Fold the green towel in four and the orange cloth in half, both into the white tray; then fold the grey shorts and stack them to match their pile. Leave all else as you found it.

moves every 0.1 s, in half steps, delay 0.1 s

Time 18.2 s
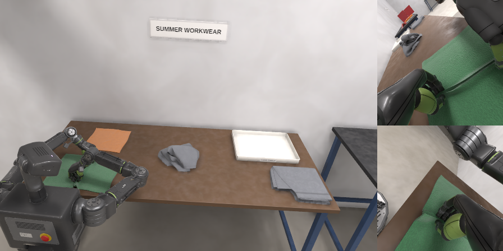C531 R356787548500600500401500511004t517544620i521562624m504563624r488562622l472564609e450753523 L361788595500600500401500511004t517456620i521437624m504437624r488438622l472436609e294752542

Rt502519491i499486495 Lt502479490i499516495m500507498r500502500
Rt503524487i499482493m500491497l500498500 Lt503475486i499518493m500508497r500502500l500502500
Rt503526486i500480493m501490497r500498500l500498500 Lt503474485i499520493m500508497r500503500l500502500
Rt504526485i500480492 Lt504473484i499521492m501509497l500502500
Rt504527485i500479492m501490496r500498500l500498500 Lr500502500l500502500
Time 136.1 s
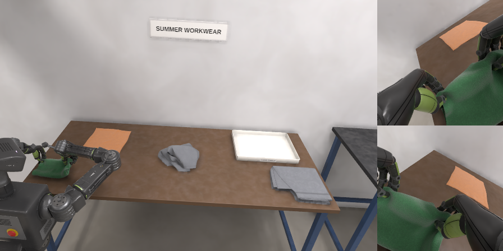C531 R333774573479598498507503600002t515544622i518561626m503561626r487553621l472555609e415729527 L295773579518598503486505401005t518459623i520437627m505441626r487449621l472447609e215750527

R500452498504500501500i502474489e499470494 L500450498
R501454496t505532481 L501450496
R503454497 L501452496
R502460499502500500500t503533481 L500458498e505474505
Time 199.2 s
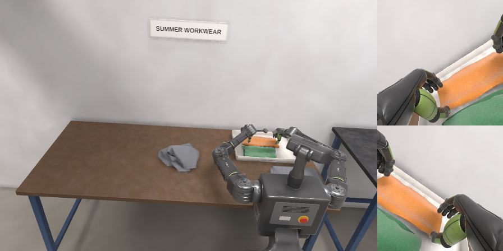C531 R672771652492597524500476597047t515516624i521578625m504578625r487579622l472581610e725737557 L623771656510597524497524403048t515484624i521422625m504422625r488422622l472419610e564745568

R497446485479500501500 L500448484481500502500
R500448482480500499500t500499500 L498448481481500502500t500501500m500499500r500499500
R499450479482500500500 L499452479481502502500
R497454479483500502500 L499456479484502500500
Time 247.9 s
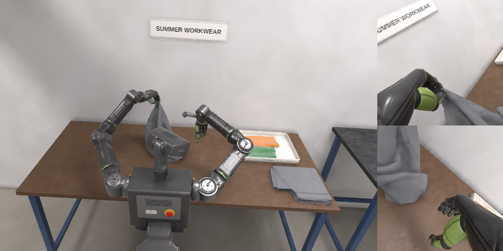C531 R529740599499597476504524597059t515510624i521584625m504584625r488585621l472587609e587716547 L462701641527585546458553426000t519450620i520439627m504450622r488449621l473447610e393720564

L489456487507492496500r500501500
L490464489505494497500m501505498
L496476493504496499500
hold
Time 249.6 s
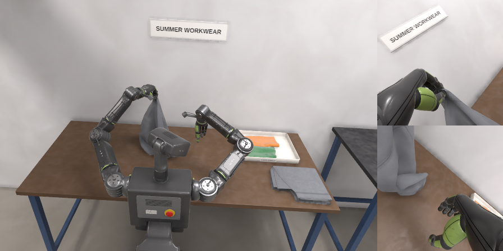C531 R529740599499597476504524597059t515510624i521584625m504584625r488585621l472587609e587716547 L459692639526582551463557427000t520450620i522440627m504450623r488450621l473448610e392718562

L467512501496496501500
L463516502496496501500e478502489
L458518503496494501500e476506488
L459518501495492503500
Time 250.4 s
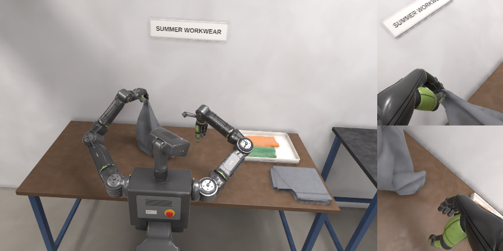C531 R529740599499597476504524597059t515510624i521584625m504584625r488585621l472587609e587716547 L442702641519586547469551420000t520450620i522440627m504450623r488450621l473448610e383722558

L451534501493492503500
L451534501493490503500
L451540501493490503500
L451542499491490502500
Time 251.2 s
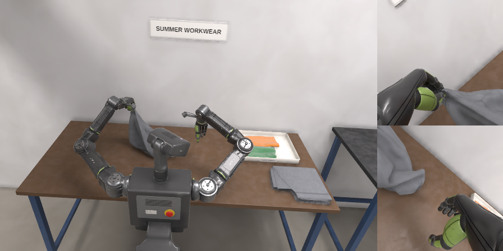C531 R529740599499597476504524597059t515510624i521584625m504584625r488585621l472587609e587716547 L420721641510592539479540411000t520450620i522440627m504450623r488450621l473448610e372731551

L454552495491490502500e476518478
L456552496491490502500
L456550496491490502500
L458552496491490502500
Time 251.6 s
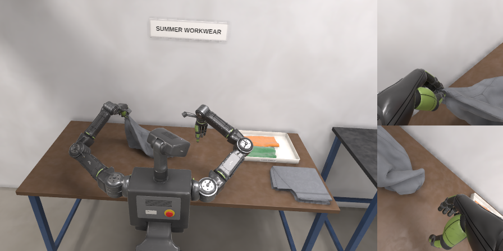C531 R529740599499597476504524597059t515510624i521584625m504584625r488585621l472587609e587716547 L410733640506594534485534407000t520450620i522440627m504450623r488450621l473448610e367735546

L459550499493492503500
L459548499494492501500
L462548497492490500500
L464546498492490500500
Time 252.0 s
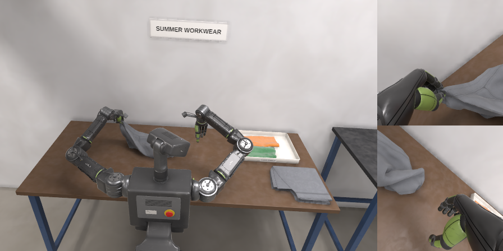C531 R529740599499597476504524597059t515510624i521584625m504584625r488585621l472587609e587716547 L401744640503596529491529405000t520450620i522440627m504450623r488450621l473448610e364739543

L467544499492492500500
L467542499492492500500
L471540500494494501500
L473538500494494501500
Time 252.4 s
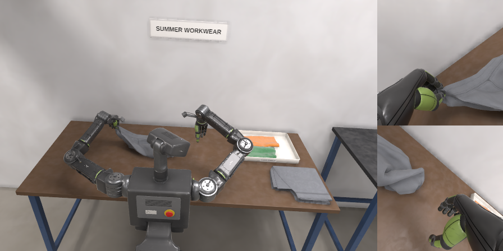C531 R529740599499597476504524597059t515510624i521584625m504584625r488585621l472587609e587716547 L393754640502597523497523403000t520450620i522440627m504450623r488450621l473448610e362742540

L476534498494494501500
L478530499496494501500
L482528498496494501500e496502493
L486522499496496501500
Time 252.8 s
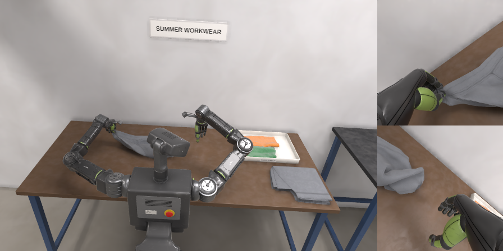C531 R529740599499597476504524597059t515510624i521584625m504584625r488585621l472587609e587716547 L388762640500598519500519402000t520450620i522440627m504450623r488450621l473448610e361743539

L492510498
hold
L500498498
hold
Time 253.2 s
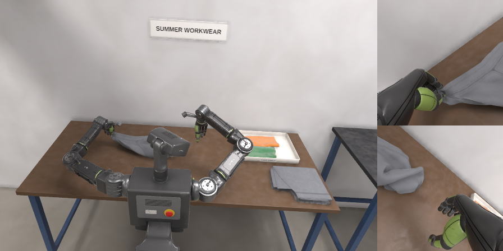C531 R529740599499597476504524597059t515510624i521584625m504584625r488585621l472587609e587716547 L386765640500598517502517402000t520450620i522440627m504450623r488450621l473448610e361743539

hold
hold
L502496499
L504496499
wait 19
L503496497
B500501500
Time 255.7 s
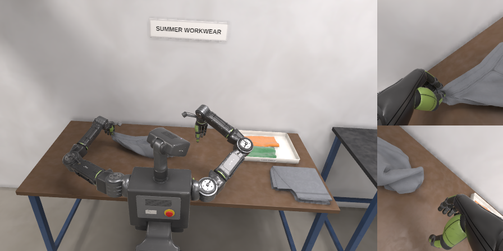C531 R529740599499597476504524597059t515510624i521584625m504584625r488585621l472587609e587716547 L387765640500598517502517402000t520450620i522440627m504450623r488450621l473448610e361743539

L505496497 B500502500
L507496497 B500503500
L509498498 B501504500
L511498496 B501506500
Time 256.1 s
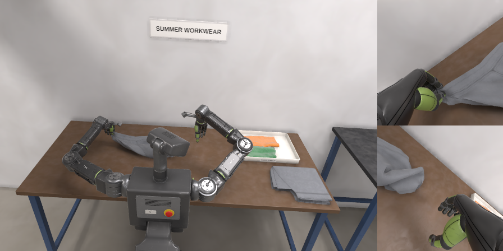C531 R528740599499597476504524597059t515510624i521584625m504584625r488585621l472587609e586716547 L387765640500598517502517402000t520450620i522440627m504450623r488450621l473448610e360743539

L513498497 B501507500
L513498497 B500507500
L515496495 B500508500
L520496494 B501509500
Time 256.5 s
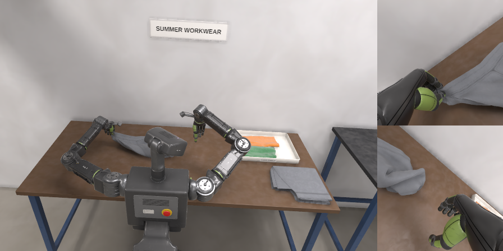C531 R525740600499597476504524597059t515510624i521584625m504584625r488585621l472587609e583716547 L386765640500598517502517402000t520450620i522440627m504450623r488450621l473448610e357743540

L520496494 B501510500
L519500496 B501510500
L522498495 B501511500
L524496495 B501512500
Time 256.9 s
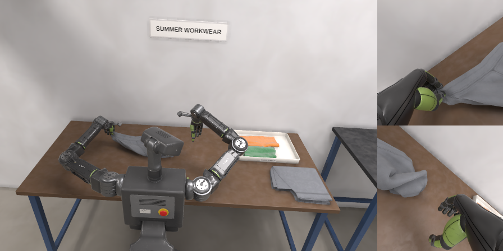C531 R521740600499597476504524597059t515510624i521584625m504584625r488585621l472587609e578716548 L386765640500598517502517402000t520450620i522440627m504450623r488450621l473448610e354744542

L528496496 B501513500
L528498494 B501514500
L528498494 B501514500
L528498494 B501515500
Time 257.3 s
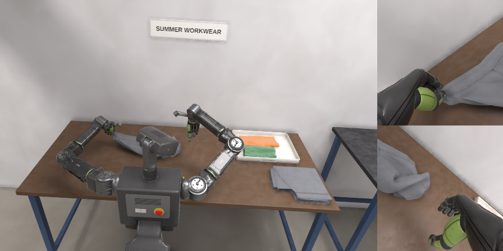C531 R515740601499597476504524597059t515510624i521584625m504584625r488585621l472587609e573716549 L387765640500598518502518402000t520450620i522440627m504450623r488450621l473448610e349744544

L528498494 B502515500
L530498495 B502516500
L532498495 B501516500
L532496493 B501516500
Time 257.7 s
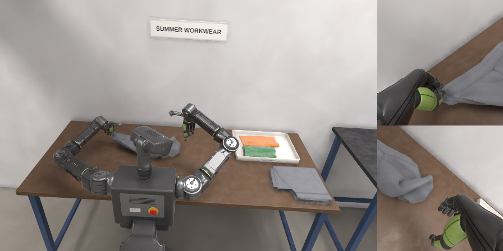C531 R509740602499597476504524597059t515510624i521584625m504584625r488585621l472587609e566716549 L386765640500598518501518402000t520450620i522440627m504450623r488450621l473448610e344744547

L533496491e509492512 B502516500
L534496494 B502517500
L534498496 B501518500
L532498493 B501518500
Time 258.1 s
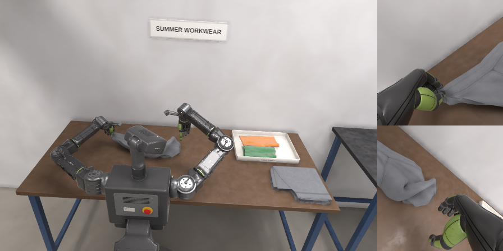C531 R502740603499597476504524597059t515510624i521584625m504584625r488585621l472587609e559716550 L386765640500598518501518402000t520450620i522440627m504450623r488450621l473448610e339743551

L533496491 B502517500
L534496494 B502517501
L536498496 B501517501
L534498494 B501518500
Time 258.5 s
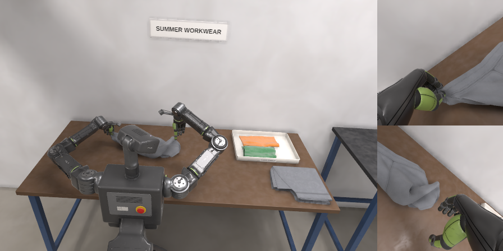C531 R494740604499597476504524597059t515510624i521584625m504584625r488585621l472587609e551716551 L386765640500598518502518402000t520450620i522440627m504450623r488450621l473448610e334743554

L532496493 B502518499
L530498495 B502517500
L532498495 B501516500
L532498493 B501516500
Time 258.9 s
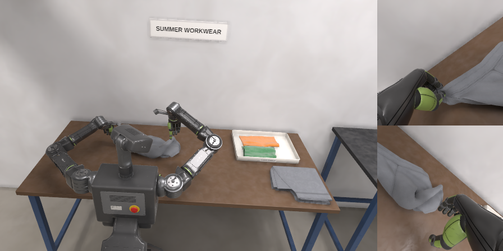C531 R486740605499597476504524597059t515510624i521584625m504584625r488585621l472587609e544716552 L385765640500598518502518402000t520450620i522440627m504450623r488450621l473448610e330743559

L532496493500500502500 B501516500
L528496494 B501516500
L528498494 B501515500
L526498494 B502514500
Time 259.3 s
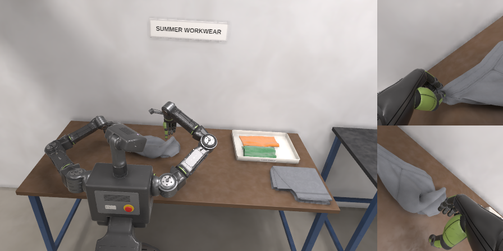C531 R480740605499597476504524597059t515510624i521584625m504584625r488585621l472587609e537716553 L385765640500598517501517402000t520450620i522440627m504450623r488450621l473448610e327743562

L528498496 B502513500
L526496496 B501513500
L524496495 B501513500
L522496493e512494509 B501512500
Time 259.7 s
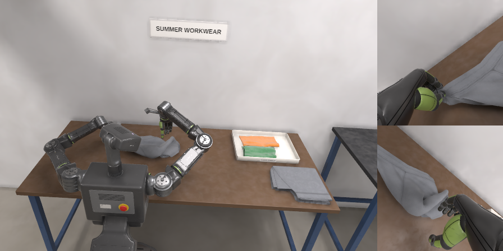C531 R474740606499597476504524597059t515510624i521584625m504584625r488585621l472587609e531716554 L385765640500598517501517402000t520450620i522440627m504450623r488450621l473448610e325743566

L520498494e512492509 B501511500
L519498496 B501510500
L517500496 B501509500
L515496497 B500508500
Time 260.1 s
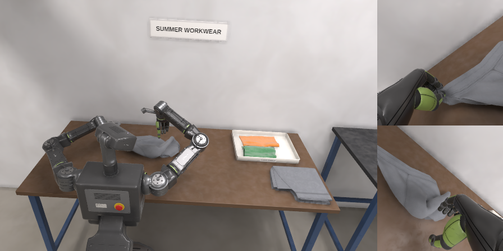C531 R470740607499597476504524597059t515510624i521584625m504584625r488585621l472587609e527716554 L385765640500598517501517402000t520450620i522440627m504450623r488450621l473448610e322742568

L515496497 B500507500
L511496496 B501507500
L509498496 B501506500
L509500498 B500505500
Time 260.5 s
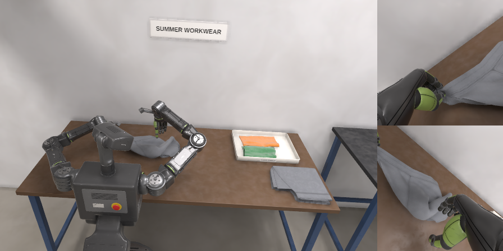C531 R467740607499597476504524597059t515510624i521584625m504584625r488585621l472587609e524716555 L385764640500598517501517402000t520450620i522440627m504450623r488450621l473448610e321742569

L507498497 B500503500
L505496495 B500502500
L503496497
hold
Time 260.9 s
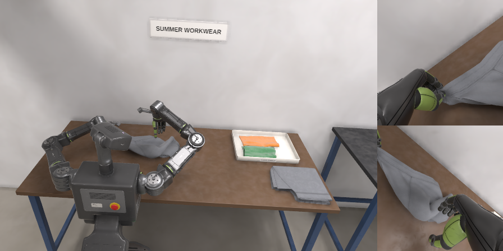C531 R465740607499597476504524597059t515510624i521584625m504584625r488585621l472587609e523716555 L385765640500598517501517402000t520450620i522440627m504450623r488450621l473448610e321742570

hold
hold
R500498518502498500500
R499500539506496501500t500502500r500499500l500499500
R499502555508494502500t500501500i500499500m500499500
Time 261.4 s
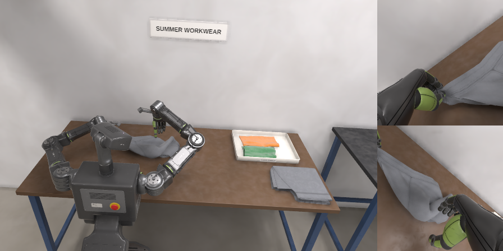C531 R465740610499597477503523597059t515510624i521584625m504584625r488585621l472587609e522717556 L385764639500598517501517402000t520450620i522440627m504450623r488450621l473448610e321742570

R500504562510492502500i500499500m500500501r500498500l500499500
R499508567510492502500t500506500i500497500m500499500r500499500l500499500
R498512571512492503500t500501500i500499500r500498500l500498500
R497518573514490503500t501507500i500496500m500497500r500499500l500499500
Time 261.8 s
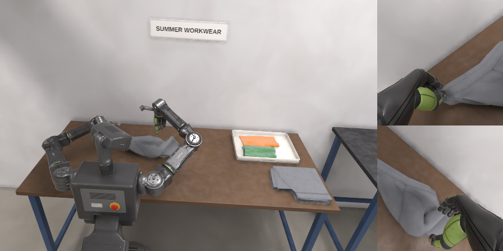C531 R465742624498598483497517598055t515513624i521582625m504584625r488583621l472585609e518719560 L385765640500598517501517402000t520450620i522440627m504450623r488450621l473448610e321742570

R497522573514490503500t500499500i500499500m500500501r500498500l500499500e479516520
R496524571513490505500t500504500i500498500m500499500e479516518
R493528566513490505500t500498500m500498500l500499500
R492532562514490503500l500499500
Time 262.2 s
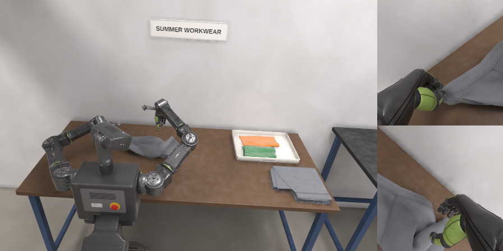C531 R464747641496600491489508599051t515516624i521580625m504582626r488581621l472584609e513723564 L385765640500598517501517402000t520450620i522440627m504450623r488450621l473448610e321742570

R493538558512488503500t500498500r500499500l500499500
R492546552509488504500
R492552545507490504500m500499500
R491554539506492501500
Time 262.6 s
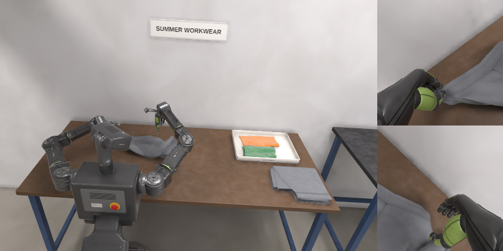C531 R462756653494600498480501598051t515514624i521580625m504580626r488580621l472582609e508730569 L385765640500598517501517402000t520450620i522440627m504450623r488450621l473448610e321742570

R491552531506492501500
R492548525506492501500
R494540517504494501500
R498522510
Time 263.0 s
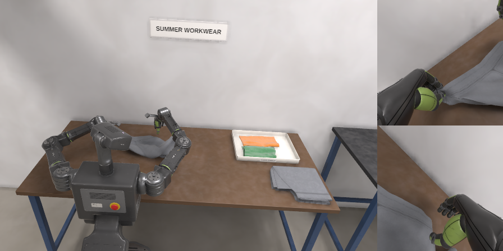C531 R461768661493600501475497597051t515514624i521580625m504579626r488580621l472582609e505736571 L385765640500598517501517402000t520450620i522440627m504450623r488450621l473448610e321742570

R500506502
hold
hold
hold
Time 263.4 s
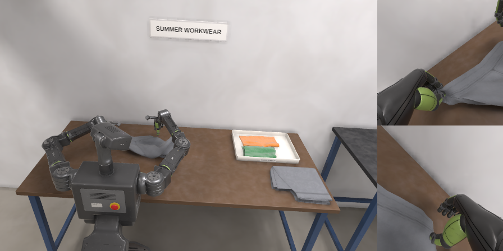C531 R460770661493600501474497597051t515514624i521580625m504579626r488580621l472582609e505737571 L385765640500598517501517402000t520450620i522440627m504450623r488450621l473448610e321742570

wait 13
R499508494502498500500
R499518487502494500500e513508495
R499526485500492500500e514512493
R499528485500490500500m500501500r500501500e511516496
